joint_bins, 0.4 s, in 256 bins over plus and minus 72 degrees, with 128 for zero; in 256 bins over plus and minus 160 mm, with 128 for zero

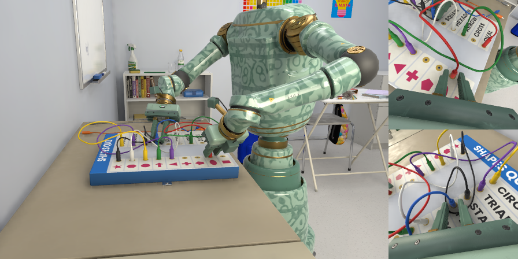R joints 61 7 -69 83 55 -62 31, 557 123 55, 41 58 -71, 82 -58 0, 22. L joints 57 72 -68 94 142 -69 -66, 455 309 54, 5 -70 -71, -100 -8 1, 22. Torso joints 262. Base. Camera 859 1097 359, -39 -88 -26, -91 40 1

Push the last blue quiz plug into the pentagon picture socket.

130 138 131 147 135 116 136 51 134 139 131 137 129 123 141 50 128 128 128 128
